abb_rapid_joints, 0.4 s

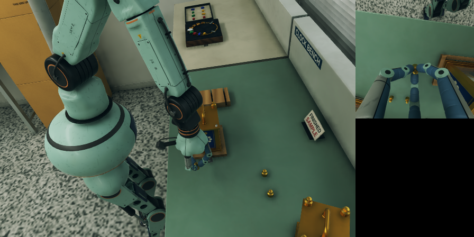R joints 50 34 125 9 19 -105, 248 -311 79, 0 0 -100, 69 72 0, 8, tips 0 -11 145, 11 6 146, -11 6 146. Torso joints 322. Base. Camera 121 -826 755, 15 73 -66, 93 -34 -17
MoveAbsJ [50.5,34.5,124.5,8.9,18.7,-105.2], vmax, fine, tool0;
g_MoveTo 8.5;
Set_thumb [0.0,-11.1,145.5];
Set_index [11.3,6.3,146.0];
Set_middle [-11.2,6.0,145.6];
Set_torso [321.9];
Set_base [0.0,0.0,0.0];

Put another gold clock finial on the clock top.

MoveAbsJ [43.5,21.7,128.8,5.1,27.3,-134.0], vmax, fine, tool0;
g_MoveTo 0.0;
Set_thumb [0.0,-4.4,141.9];
Set_index [0.5,0.3,140.2];
Set_middle [-1.3,1.0,140.7];
Set_base [-0.1,0.1,0.0];
